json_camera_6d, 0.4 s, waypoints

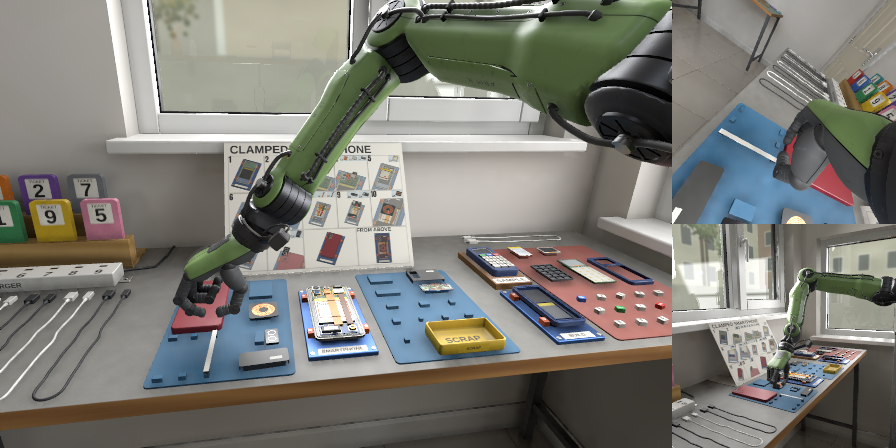R -196 147 610, -8 95 31, -99 -4 -14, 5, tips 18 33 107, 18 61 108, 6 43 75, -10 40 67. Base. Camera 375, 2 -95 -32
{"arm": {"position": [-0.196, 0.147, 0.610], "rotation": [0.121, 0.315, -0.941, -0.990, -0.035, -0.139], "gripper": 0.005, "thumb": [0.018, 0.033, 0.107], "index": [0.018, 0.061, 0.108], "middle": [0.006, 0.043, 0.075], "ring": [-0.010, 0.040, 0.067]}, "base": [0.000, 0.000, 0.000]}

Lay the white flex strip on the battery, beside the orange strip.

{"arm": {"position": [-0.196, 0.179, 0.622], "rotation": [0.121, 0.315, -0.941, -0.990, -0.035, -0.139], "gripper": 0.005, "thumb": [0.018, 0.033, 0.106], "index": [0.018, 0.062, 0.108], "middle": [0.006, 0.043, 0.075], "ring": [-0.010, 0.041, 0.067]}, "base": [0.000, 0.000, 0.000]}
